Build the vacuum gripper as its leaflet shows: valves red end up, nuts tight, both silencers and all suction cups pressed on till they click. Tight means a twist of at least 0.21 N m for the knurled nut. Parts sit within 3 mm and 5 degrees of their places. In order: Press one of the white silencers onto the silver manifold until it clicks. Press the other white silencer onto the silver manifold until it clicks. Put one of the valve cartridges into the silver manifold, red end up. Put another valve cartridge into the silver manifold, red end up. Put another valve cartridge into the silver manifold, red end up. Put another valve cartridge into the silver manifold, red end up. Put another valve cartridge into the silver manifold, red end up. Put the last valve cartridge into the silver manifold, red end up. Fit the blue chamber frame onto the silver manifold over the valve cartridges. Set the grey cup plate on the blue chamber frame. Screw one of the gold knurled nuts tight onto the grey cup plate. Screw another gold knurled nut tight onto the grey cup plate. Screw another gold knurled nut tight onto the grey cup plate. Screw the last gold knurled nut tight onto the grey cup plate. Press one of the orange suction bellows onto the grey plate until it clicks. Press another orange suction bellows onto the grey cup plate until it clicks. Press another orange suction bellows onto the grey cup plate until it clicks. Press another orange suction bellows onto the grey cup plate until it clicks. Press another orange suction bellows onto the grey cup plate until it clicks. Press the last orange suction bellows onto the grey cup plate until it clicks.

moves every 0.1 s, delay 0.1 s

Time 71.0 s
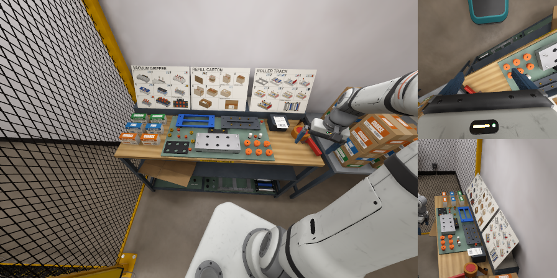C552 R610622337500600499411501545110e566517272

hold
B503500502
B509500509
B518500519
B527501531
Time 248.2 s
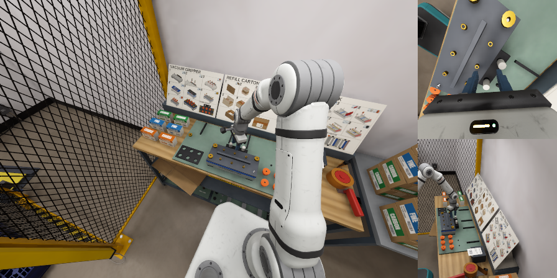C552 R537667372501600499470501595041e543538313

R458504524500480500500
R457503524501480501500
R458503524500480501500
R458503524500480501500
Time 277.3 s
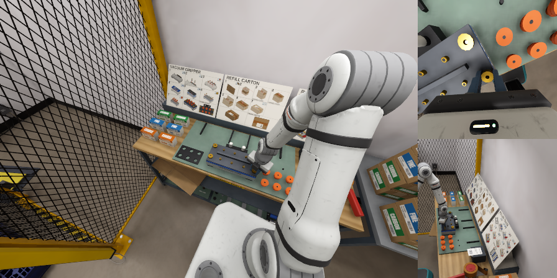C552 R562676334500600500570499428025e558530303

R500499499500554500500
R500499500500557500500
R500499500500557500500
R500499500500556500500
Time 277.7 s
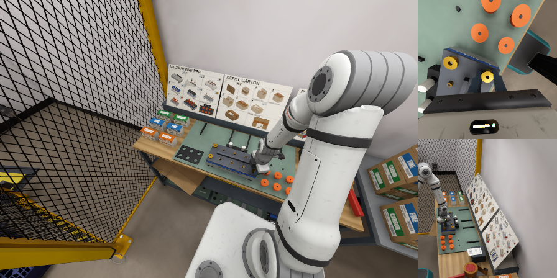C552 R562676334500600499502499400025e558530304

R500499500500556500500
R500499500500557500500
R500499500500557500500
R500499500500556499500
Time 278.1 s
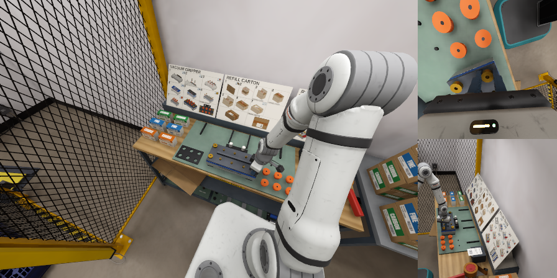C552 R562676334500600499430500429025e558531304

R500499500500556499500
R500499500500557500500
R500499500500557500500
R500499500500556499500
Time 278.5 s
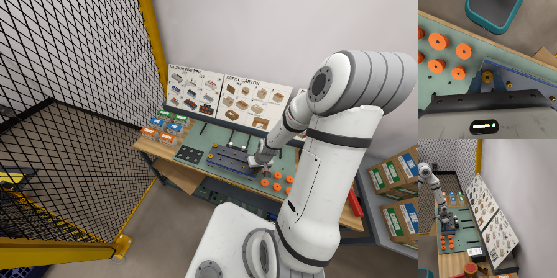C552 R562676334500600499400500491025e558531304

R501499500500556499500
R501499500500557499500
R501499500500557499500
R501499500500553499500
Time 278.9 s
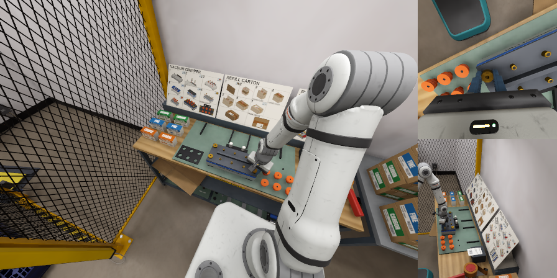C552 R562676334500600499431500572025e558531304

R501499500500534499500
hold
R501499500500503500500
hold
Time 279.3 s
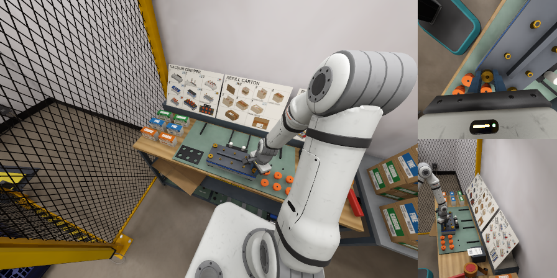C552 R562676334500600500464501593025e558531304

hold
R501499500500501500528
hold
hold
hold
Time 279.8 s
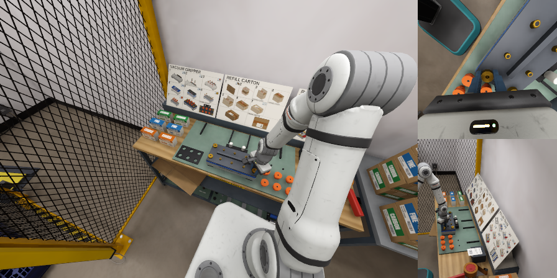C552 R562676335500600500464500593030e558531304

hold
hold
hold
R500494499500497500500
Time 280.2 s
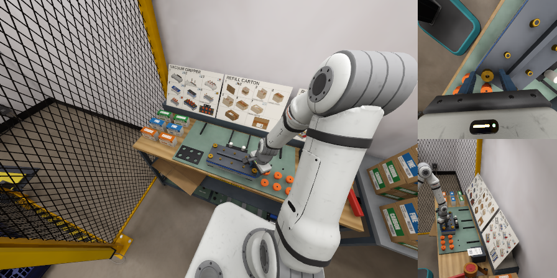C552 R562676334500600500465501594053e558530304

R501487499500494500500
R505479497500489500500
R509477493500485500500
R515481489500482500500
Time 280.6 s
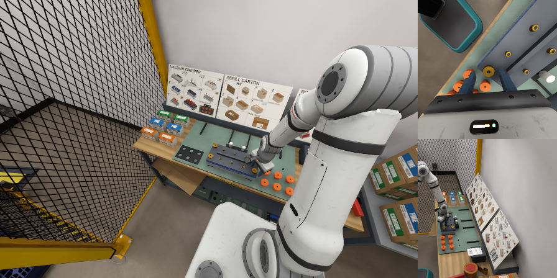C552 R564670334500600500454500589053e558527299

R520489486500481500500
R523499484500481500500
R523507484500482500500
R520516486499482499500
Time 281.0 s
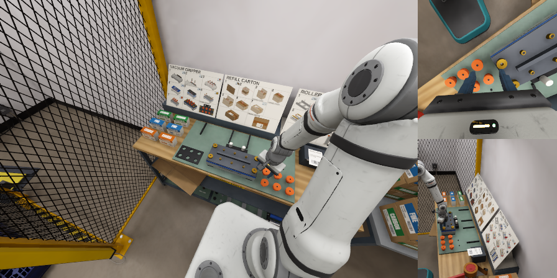C552 R572667328500600500433500574053e561524292

R516522490499482499500
R510528493500483500500
R506529495500485500500
R503523497500489499500
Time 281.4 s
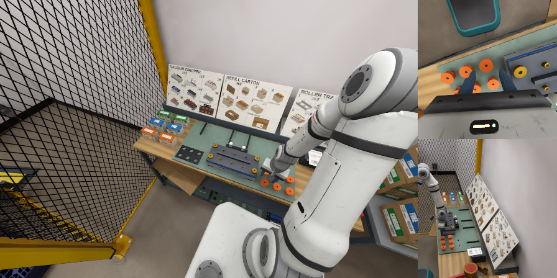C552 R577676324500600500417500555053e568528298

R501515499500493499500
R500507500
hold
R500500500
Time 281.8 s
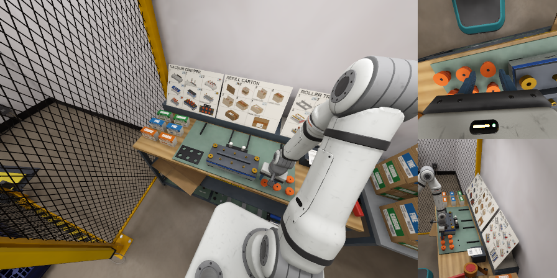C552 R578682324501600499412501548053e570533304

hold
R500501500
R499508500
R498516499
R498519499
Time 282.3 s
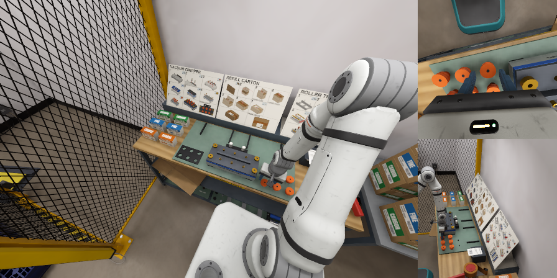C552 R578684324501600499412501548053e571534306

R499516499
R499509499
hold
R500500500
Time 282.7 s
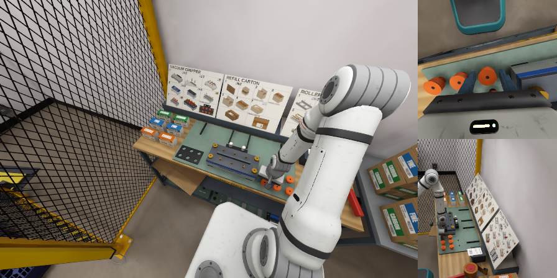C552 R577690323501600499412501548053e572539311

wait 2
R500500500500500500460
R500500500500500500460
R500500500500500500460
hold
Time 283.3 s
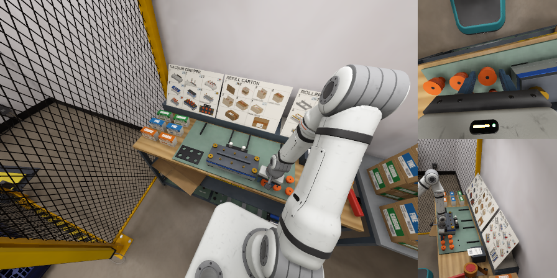C552 R577690323501600499412501548053e573540311

R500500500500500500460
R500500500500500500490
R500498500500500500490
R500491500500499500490
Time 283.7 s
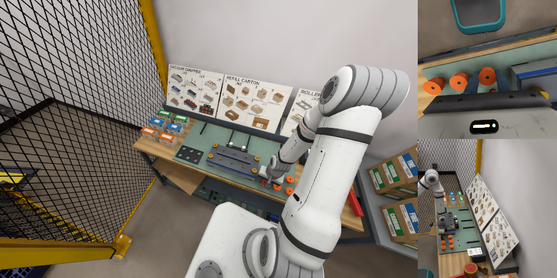C552 R577690323501600499412501548037e573540312

R500481500
R500466500
R498455501500499500500
R490452507500497501500
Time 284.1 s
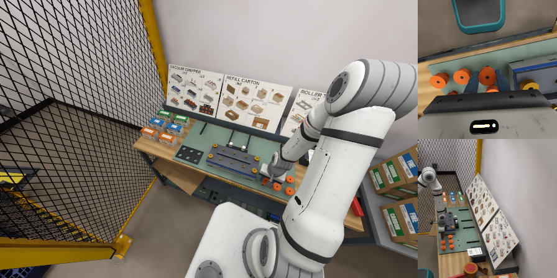C552 R577682323501600499412501547037e570533304

R481456516500496501500
R471467526
R463479531500498500500
R459488534500498500500
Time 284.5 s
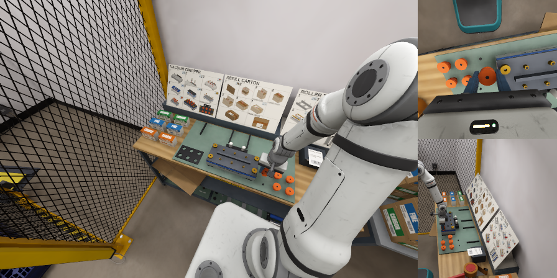C552 R570665329501600500410501544037e560523290

R458493535500498501500
R458496536500498501500
R458498536500498501500
R458499535
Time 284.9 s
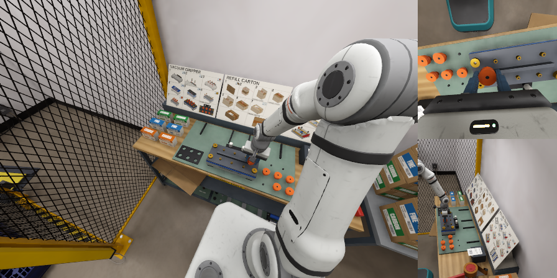C552 R556661341501600499409501542037e551524294

R458500535500498501500
R458502535
R459504535500498500500
R462509532501498500500
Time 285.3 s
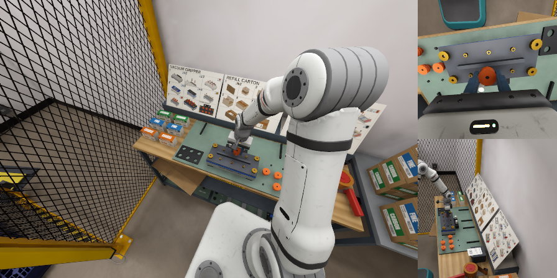C552 R537661358501600499408501539037e543529302

R468513526501498501500
R480514517501498501500
R491512508
R498507502
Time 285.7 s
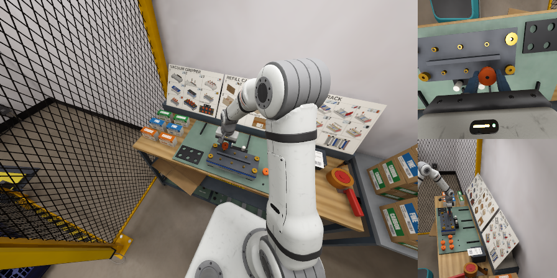C552 R524665368501600499407501536037e536536310

R499503500
R500500500
hold
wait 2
R501504500
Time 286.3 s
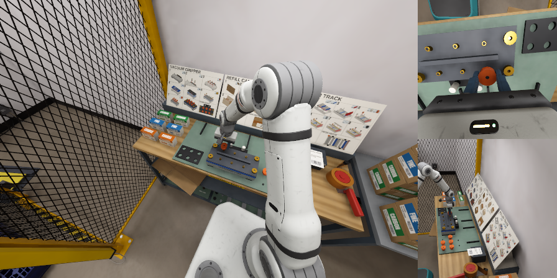C552 R523667369500600500407500536037e536537312

R502508501
R502511501
R501511501
R500511500
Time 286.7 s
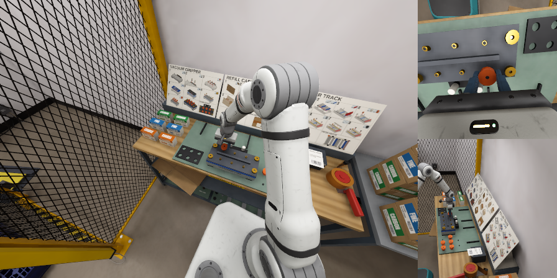C552 R524670369500600500407500536037e536539313

R500509500
hold
hold
R500502499
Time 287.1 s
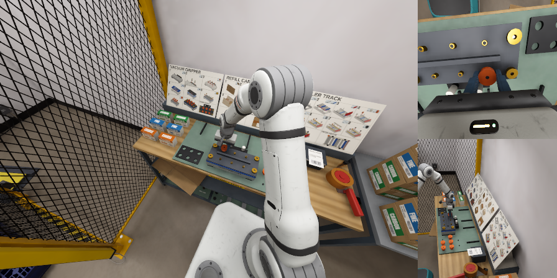C552 R524672370501600500407501536037e535540315

R500500499
R500499499
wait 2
R500499499500500501516
hold
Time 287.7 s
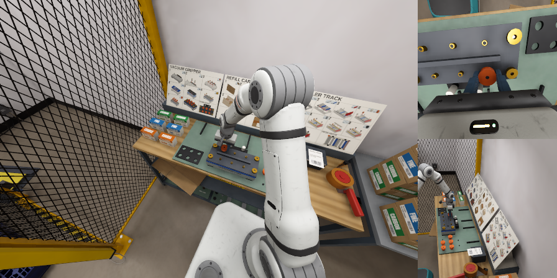C552 R524672369501600500407501536037e535540314

hold
hold
hold
hold
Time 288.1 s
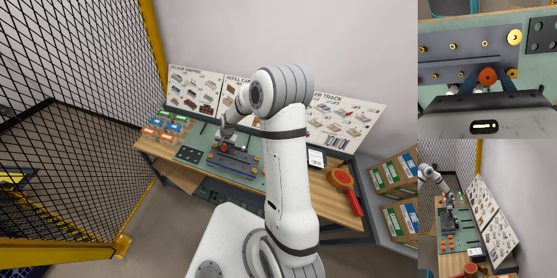C552 R524672369500600500407500536053e535540314

R500494500
R500485501
R504471498
R512458494
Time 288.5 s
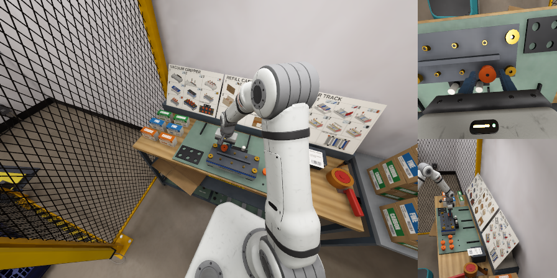C552 R524668369500600500407500536053e536539313

R525460488
R540477481
R549497476
R553508475
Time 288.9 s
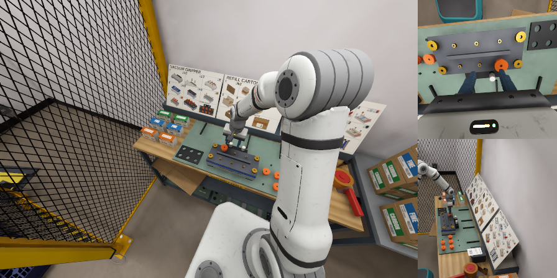C552 R536655363500600500407500536053e542530302

R553512475
R553513475
R553513474
R553513474
